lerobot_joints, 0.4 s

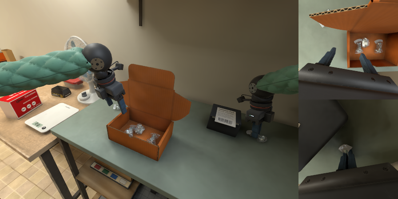R joints 79 23 -124 56 96 -66 -26, 920 -295 16, -12 -22 -97, 87 -49 0, 3. L joints 23 42 -41 115 39 -89 35, 675 234 120, 24 -5 -97, -20 -98 0, 75. Torso joints 901. Base. Camera 307 -101 452, 76 39 -52, 47 -88 3
{"right_j1.pos": 79.4, "right_j2.pos": 23.2, "right_j3.pos": -123.7, "right_j4.pos": 55.6, "right_j5.pos": 96.3, "right_j6.pos": -65.7, "right_j7.pos": -26.0, "right_grip.pos": 3, "left_j1.pos": 22.9, "left_j2.pos": 42.3, "left_j3.pos": -40.6, "left_j4.pos": 115.0, "left_j5.pos": 39.2, "left_j6.pos": -89.0, "left_j7.pos": 34.9, "left_grip.pos": 68, "t1.pos": 901.1, "forward.pos": 0.0, "left.pos": 0.0, "turn_left.pos": 0.0}

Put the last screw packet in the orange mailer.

{"right_j1.pos": 79.4, "right_j2.pos": 23.2, "right_j3.pos": -123.7, "right_j4.pos": 55.6, "right_j5.pos": 96.3, "right_j6.pos": -65.7, "right_j7.pos": -26.0, "right_grip.pos": 1, "left_j1.pos": 20.8, "left_j2.pos": 52.0, "left_j3.pos": -37.3, "left_j4.pos": 113.2, "left_j5.pos": 48.7, "left_j6.pos": -80.7, "left_j7.pos": 18.8, "left_grip.pos": 68, "t1.pos": 901.0, "forward.pos": 0.0, "left.pos": 0.0, "turn_left.pos": 0.0}
